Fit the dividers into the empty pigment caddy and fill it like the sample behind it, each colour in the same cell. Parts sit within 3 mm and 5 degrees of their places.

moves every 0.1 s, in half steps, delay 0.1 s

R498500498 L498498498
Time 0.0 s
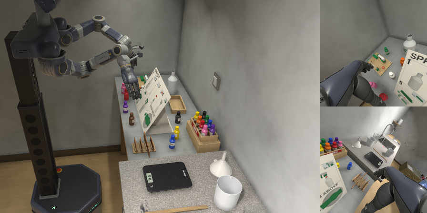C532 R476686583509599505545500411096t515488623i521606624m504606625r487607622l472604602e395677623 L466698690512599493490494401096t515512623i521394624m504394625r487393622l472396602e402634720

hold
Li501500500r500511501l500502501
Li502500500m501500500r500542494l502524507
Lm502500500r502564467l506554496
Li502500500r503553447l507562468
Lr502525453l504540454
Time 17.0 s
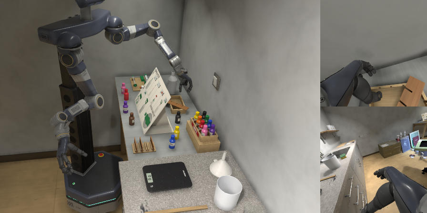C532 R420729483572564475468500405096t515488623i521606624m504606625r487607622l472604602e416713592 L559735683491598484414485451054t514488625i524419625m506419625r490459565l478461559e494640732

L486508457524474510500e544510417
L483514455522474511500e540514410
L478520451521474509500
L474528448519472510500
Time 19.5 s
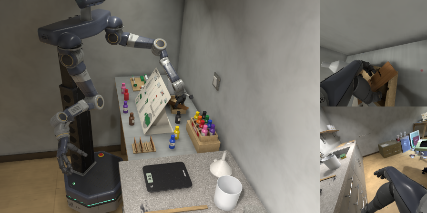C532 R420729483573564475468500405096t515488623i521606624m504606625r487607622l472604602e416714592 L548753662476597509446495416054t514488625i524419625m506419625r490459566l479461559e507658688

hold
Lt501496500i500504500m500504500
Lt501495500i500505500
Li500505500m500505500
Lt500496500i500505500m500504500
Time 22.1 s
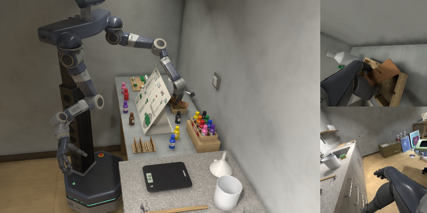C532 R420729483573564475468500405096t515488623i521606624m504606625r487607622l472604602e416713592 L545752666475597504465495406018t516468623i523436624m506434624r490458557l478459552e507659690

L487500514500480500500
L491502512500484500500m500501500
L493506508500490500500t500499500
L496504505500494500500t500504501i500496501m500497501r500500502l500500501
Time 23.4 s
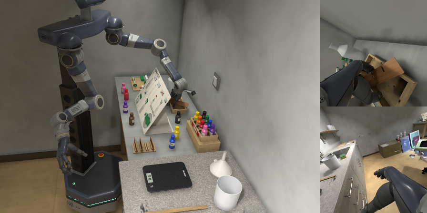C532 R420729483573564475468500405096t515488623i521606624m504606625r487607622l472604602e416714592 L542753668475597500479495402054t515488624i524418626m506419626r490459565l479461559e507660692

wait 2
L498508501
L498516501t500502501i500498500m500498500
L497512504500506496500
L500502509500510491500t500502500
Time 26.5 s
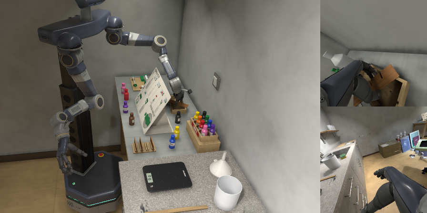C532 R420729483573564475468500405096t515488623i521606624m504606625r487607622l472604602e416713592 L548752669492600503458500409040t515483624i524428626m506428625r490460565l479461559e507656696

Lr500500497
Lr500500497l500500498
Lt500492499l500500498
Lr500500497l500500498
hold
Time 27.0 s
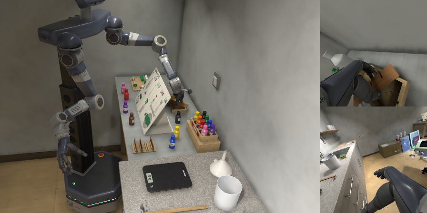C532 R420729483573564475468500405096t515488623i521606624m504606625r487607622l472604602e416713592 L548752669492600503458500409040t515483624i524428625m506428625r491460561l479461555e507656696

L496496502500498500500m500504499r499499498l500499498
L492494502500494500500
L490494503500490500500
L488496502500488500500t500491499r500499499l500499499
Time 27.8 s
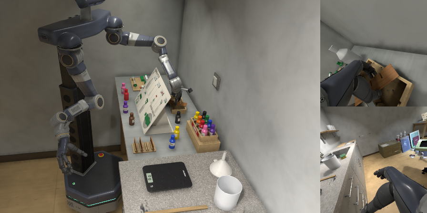C532 R420729483573564475468500405096t515488623i521606624m504606625r487607622l472604602e416713592 L545752669491600502471500404039t515482624i524428625m506428625r490459558l478459552e507656696

L488502502500488500500
L489508501500492500500t501494499i499504499m500505499r500499499
hold
hold
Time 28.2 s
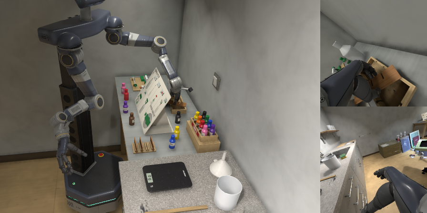C532 R420729483573564475468500405096t515488623i521606624m504606625r487607622l472604602e416713592 L544751669492600502478500402033t515478624i524429625m506429625r490458557l478459552e507657696

L494506501m500505499
L493502499t501497500i500502500m500503499r500501502l501500502
L492502498t500500501i500499501m500499500r500503504l500501503
L490502498t500503501i500496501m500496500r500501505l501502507
L491500500i500496500r500501503
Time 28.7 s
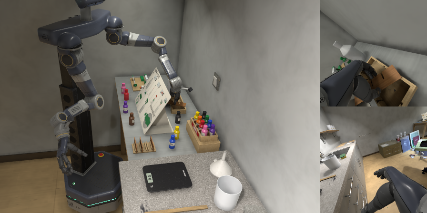C532 R420729483573564476468500405096t515488623i521606624m504606625r487607622l472604602e416713592 L543751669492600501479500402033t515477624i524429625m507429625r490459559l479459553e507657696

L494498501t499505501r500500502l500501504
L498494501i500499500r500500502l500500502e502492495
L498490501t499504500r500500502
L497480499497500499500t500502500r500500502
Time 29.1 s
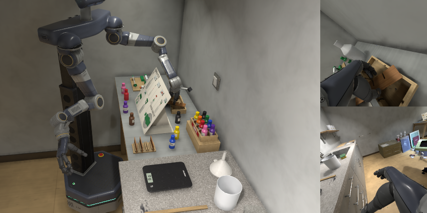C532 R420729483573564475468500405096t515488623i521606624m504606625r487607622l472604602e416713592 L542750669491600501479500402039t515480625i524426625m507426625r490460563l478461559e507656697

L496474500493500499500t500494500i500505500m500504500r500500502
L493480499484500495500t500487500i500513500m500512500
L489494497474500494500t500487500m500512500
L490500498467500493500t500496499i500503499m500502499
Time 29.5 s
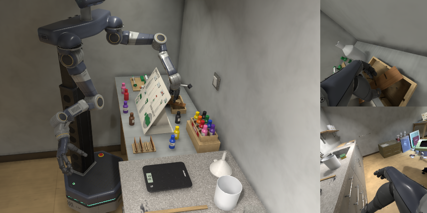C532 R420729483573564476468500405096t515488623i521606624m504606625r487607622l472604602e416713592 L542746668493600495478494403031t515477625i524430626m507430626r490460565l479461560e507653702

L491500500463498495500t501492498i499504499m499503499r500500498l500500497e479494570
L491490505463496495500t500500499i500502500r500500501l501500500e473490576
L491478509462494493500t500496499i500505499m500505499r500500499l500500499e466492580
L492464515461492496500t500496499i500504499m500504499r500500497l500499498e457490584
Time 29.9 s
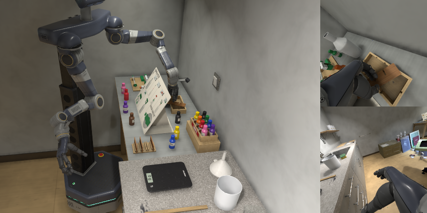C532 R420729483573564476468500405096t515488623i521606624m504606625r487607622l472604602e416713592 L540746667498595470479470407015t515467623i523438625m506437625r490460565l479461558e502651717

L493456522462490498500r500500497l500500497e450488584
L492458527462490498500r500500497l501500497
L487468527462490498500t500503501i500497501m500498501r500500503l500501503
L481484528462490498500t500502501i500498501m500499501l500500503
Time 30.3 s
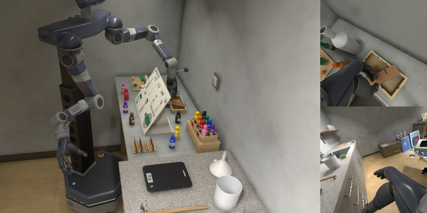C532 R420729483573564476468500405096t515488623i521606624m504606625r487607622l472604602e416714592 L539737671503583444484445418008t516464623i523442624m506441624r490460562l479461556e491649735

L474502528462490498500t499504502i500497501m500498502l500500503
L464522531462490498500t500499500i500501500m500501500
L455538531464492497500t500501500i500499500m500499500e406554546
L453550530464494497500e406558532
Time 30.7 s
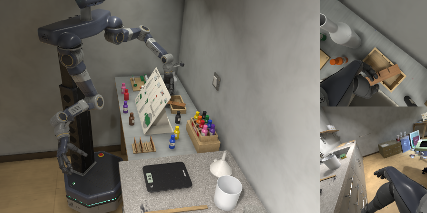C532 R420729483573564475468500405096t515488623i521606624m504606625r487607622l472604602e416714592 L534737676510564424488425435013t515467624i523439625m506439625r490460566l479461559e474657749

L455552526469494496500m500499500
L464540517478496498500
L474526507487498498500
L486516503
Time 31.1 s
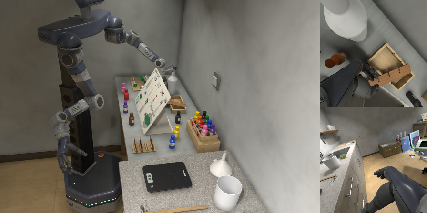C532 R420729483573564475468500405096t515488623i521606624m504606625r487607622l472604602e416713592 L525746681515545412489412454014t515467624i523439625m506438625r490460566l479461559e455669754

L492508502498500501500
hold
L496502500
hold
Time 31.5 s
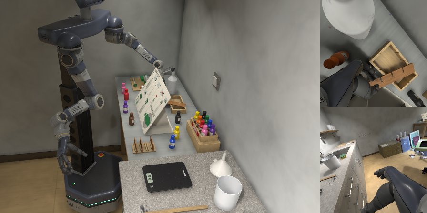C532 R420729483573564475468500405096t515488623i521606624m504606625r487607622l472604602e416713592 L524748681515542411489411456014t515467624i523439625m506438625r490460566l479461559e452671754

hold
L498498501
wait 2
L501510497
L502522495502500499500
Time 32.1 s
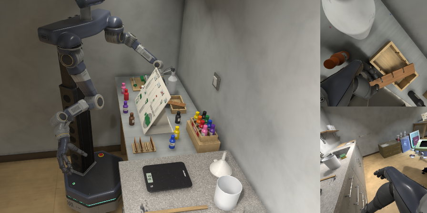C532 R420729483573564475468500405096t515488623i521606624m504606625r487607622l472604602e416713592 L523749681515542411489411456014t515468624i523439625m506438625r490460566l479461559e452672754

L499524489
L497518486
L493510479
L492500477
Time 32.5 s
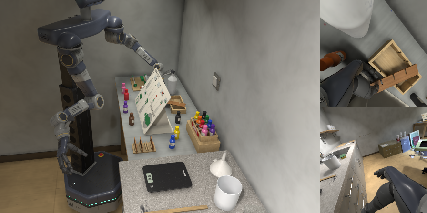C532 R420729483573564475468500405096t515488623i521606624m504606625r487607622l472604602e416713592 L524753679515543411489411456014t515468624i523439625m506438625r490460566l479461559e453674752

L493488483
L496478493e507486505
L498474496e506482508
L497476499
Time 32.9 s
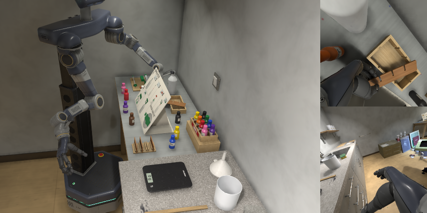C532 R420729483573564475468500405096t515488623i521606624m504606625r487607622l472604602e416713592 L523752676515543411489411455014t515468624i523438625m506438625r490460566l479461559e455674752

L497484499
hold
hold
Lt500498500i500504500m500503500
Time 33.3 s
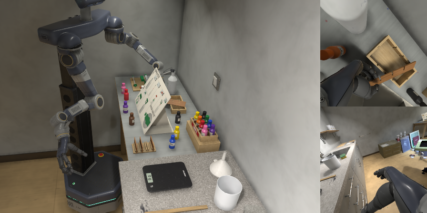C532 R420729483573564475468500405096t515488623i521606624m504606625r487607622l472604602e416714592 L523748676515543411489411455014t515468624i523438625m506438625r490460566l479461559e455672753

Lt500497500m500504500
L498498501t500497501i500505500m500504500
Lt500497501i500505500m500504500
Lt500497500i500505500m500504500
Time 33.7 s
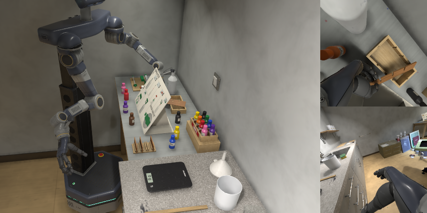C532 R420729483573564475468500405096t515488623i521606624m504606625r487607622l472604602e416714592 L523748676515543411489411455008t515465624i524442625m506442625r490460566l479461559e455672753

Lt500495500i500505500m500504500
Lt500495500i500505500m500505500
Lt500499500i500501500m500502500
Lt500495498i499503498m500501499
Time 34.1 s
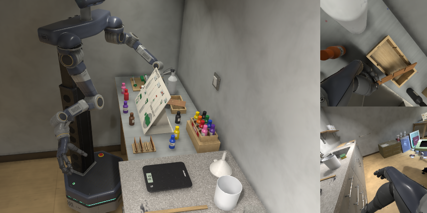C532 R420729483573564475468500405096t515488623i521606624m504606625r487607622l472604602e416714592 L523748676515543411489411455002t515463625i524446626m506446626r490460566l479461559e455672753

Lt501492497i499504498m500502498r500500497l500500497
hold
Lt500492498i499506499m500504499l501500497
Lr500500497l501499498
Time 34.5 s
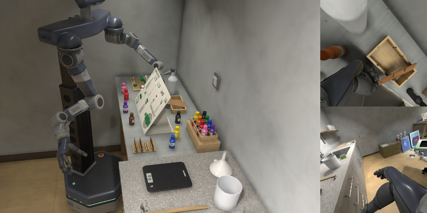C532 R420729483573564475468500405096t515488623i521606624m504606625r487607622l472604602e416714592 L523748676515543411489411455001t515462624i524447626m506446625r490460563l479461557e455672753

Ll501499498
Lr500500497l500500498
Lt501491497r500500497l500500498
hold
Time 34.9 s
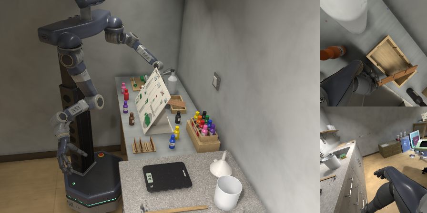C532 R420729483573564475468500405096t515488623i521606624m504606625r487607622l472604602e416714592 L523748676515543411489411455000t515463625i524448626m507447625r490460561l479460555e455672753

hold
L499498498r499499499l500499499
hold
hold
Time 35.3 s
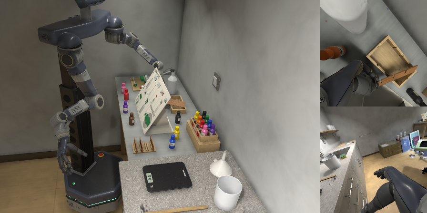C532 R420729483573564475468500405096t515488623i521606624m504606625r487607622l472604602e416714592 L523748676515543411489411455000t515462625i524448626m507447625r490460558l479460553e455672753

Lr500498499
hold
L500490500
L505476502499504498500
L523470508500510496500
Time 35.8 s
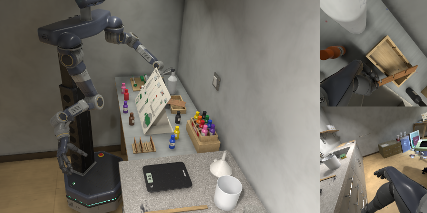C532 R420729483573564475468500405096t515488623i521606624m504606625r487607622l472604602e416714592 L523747676515543411489411456000t515462625i524448626m507447625r490458557l478459552e455671753

L550474516501518493500
L570482521502526490500
L579486521504532486500
L571486514508532482500e553496476
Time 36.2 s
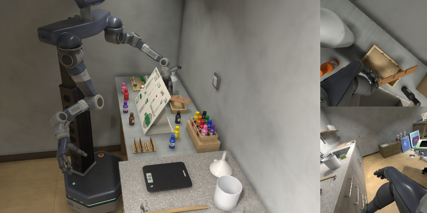C532 R420729483573564475468500405096t515488623i521606624m504606625r487607622l472604602e416714592 L535742679503543410476413457000t515462625i524448626m507447625r490458557l478459552e461670752

L550484505511528478500e540486485
L528482497515522474500
L509480488518518470500
L498482483518518470500
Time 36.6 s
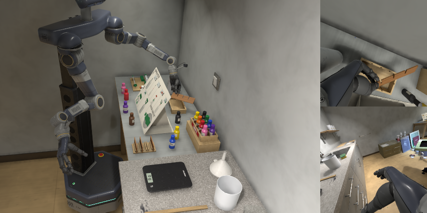C532 R420729483573564475468500405096t515488623i521606624m504606625r487607622l472604602e416714592 L545739680494552415454423456000t515462625i524448626m507447625r490458557l478459552e469668748

L493484488519516472500
L494486492520516473500
L494488497520518473500
L495490503520520473500
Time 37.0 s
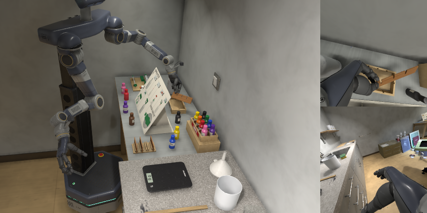C532 R420729483573564475468500405096t515488623i521606624m504606625r487607622l472604602e416714592 L544737678495565424433442454000t515462625i524448626m507447625r490458557l478459552e469664750

L495490507521520475500e499476507
L497492511520522478500
L498494513521524480500
L498494517521524480500
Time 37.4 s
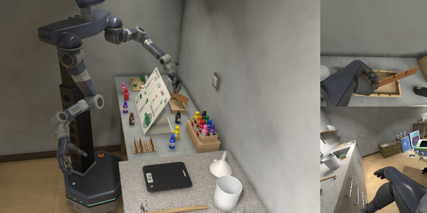C532 R420729483573564475468500405096t515488623i521606624m504606625r487607622l472604602e416713592 L544736680496577436417462459000t515462625i524448626m507447625r490458557l478459552e469659752

L497494520521522480500
L498496522521522480500
L498498522523524479500
L500498521521524480500
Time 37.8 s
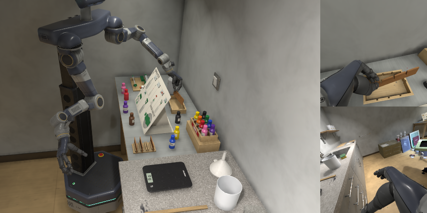C532 R420729483573564475468500405096t515488623i521606624m504606625r487607622l472604602e416713592 L544735685499587450406481470000t515462625i524448626m507447626r490458557l478459552e467657753

L498500517517520482500
L498506513513516486500t502492497
L497512506508510494500e498502501
L499512503503504496500e504502498
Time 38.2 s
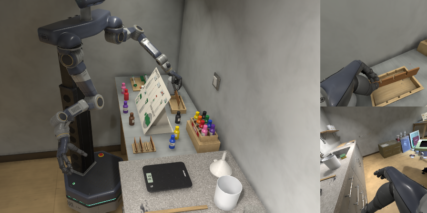C532 R420729483573564475468500405096t515488623i521606624m504606625r487607622l472604602e416713592 L544737689503592461402495482000t516462624i524448626m507447626r490458557l478459552e464657754

L498510501e501508497
hold
L498502501
hold
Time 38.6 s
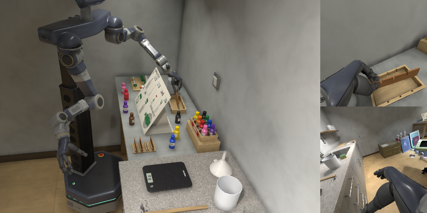C532 R420729483573564475468500405096t515488623i521606624m504606625r487607622l472604602e416713592 L544739689503592461401497483000t516462624i524448626m507447626r490458557l478459552e464658754

hold
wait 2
L497502499502496499500
L497504499501494497500
L497504499500494496500
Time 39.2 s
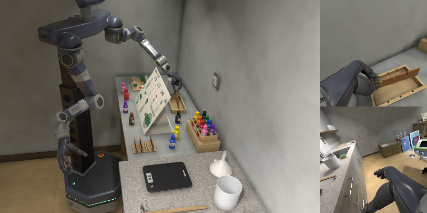C532 R420729483573564475468500405096t515488623i521606624m504606625r487607622l472604602e416713592 L544739689504592461402497483000t516462624i524448626m507447626r490458557l478459552e464660754

L498502501500494496500
L498502501
hold
L499500498
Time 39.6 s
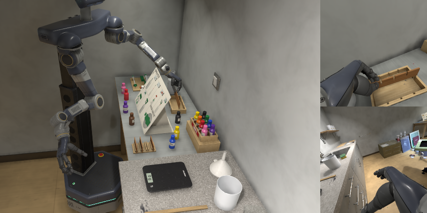C532 R420729483573564475468500405096t515488623i521606624m504606625r487607622l472604602e416713592 L544740689508592462402499478000t516462624i524448626m507447626r490458557l478459552e461665754

hold
hold
hold
L497504499499498498500
